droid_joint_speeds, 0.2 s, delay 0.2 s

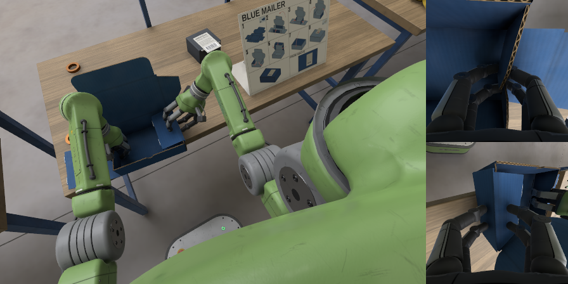R joints 8 -26 85 45 84 -129 -37, 486 -102 871, 6 60 -80, 8 80 60, 34, tips 18 -25 147, 18 25 147, -18 26 147, -18 -25 147. L joints -12 -11 73 42 47 -133 -35, 507 115 819, -1 3 -100, 9 100 3, 0, tips 19 11 147, 18 -3 141, -18 6 135, -18 20 147. Torso joints 656. Base. Camera 87 -31 1483, 40 -22 -89, -48 -88 0

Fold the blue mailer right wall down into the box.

[0.03, 0.01, -0.09, 0.02, 0.00, 0.09, -0.11, 0.75, 0.000, 0.000, 0.000, 0.000, 0.000, 0.000, 0.000, 0.000, 0.000, 0.000, 0.000, 0.000, 0.00, 0.00, 0.00, 0.00, 0.00, 0.00, 0.00, 1.00, 0.000, 0.000, 0.000, 0.000, 0.000, 0.000, 0.000, 0.000, 0.000, 0.000, 0.000, 0.000, 0.000, 0.000, 0.000, 0.00]
